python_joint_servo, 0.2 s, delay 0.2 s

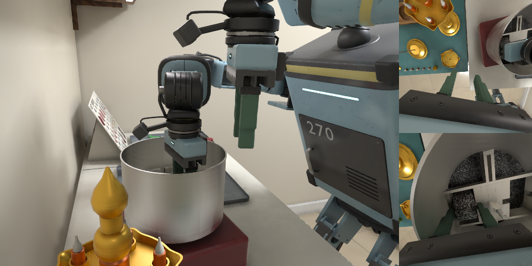R joints 120 9 -95 79 97 -86 67, 521 5 977, 0 2 -100, 5 -100 -2, 55. L joints 145 35 -100 94 -65 96 -144, 493 178 1147, 0 0 -100, -37 -93 0, 40. Torso joints 431. Base. Camera 699 511 1261, -37 -89 -28, -93 38 2
right.servo_j([2.095, 0.162, -1.660, 1.387, 1.698, -1.504, 1.165])
right.gripper.move(0.055)
left.servo_j([2.522, 0.617, -1.744, 1.637, -1.132, 1.681, -2.518])
left.gripper.move(0.040)
torso.move(0.431)
base.move(0.000, 0.000, 0.000)

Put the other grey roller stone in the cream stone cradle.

right.servo_j([2.157, 0.163, -1.616, 1.371, 1.748, -1.571, 1.154])
right.gripper.move(0.054)
left.servo_j([2.522, 0.618, -1.744, 1.638, -1.132, 1.681, -2.517])
